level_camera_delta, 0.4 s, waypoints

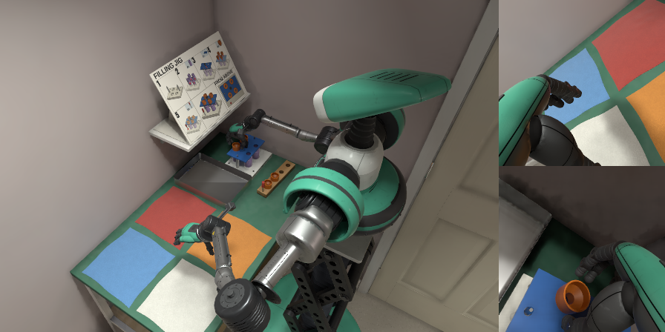R -48 1152 1322, 0 100 -1, -81 0 58, 51, tips 15 14 124, 24 80 125, 6 80 126, -10 41 64, -21 39 58. L -165 1069 704, 1 100 0, 86 0 -51, 96, tips 15 12 123, 21 -106 124, 4 -106 125, -13 -107 122, -28 -104 102. Base. Camera 1273, 1 70 71, 100 -1 0

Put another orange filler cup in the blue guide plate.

R517470486500500500501t500500500i500500500m500500500r500500502l500501502 L500500500 B500500500
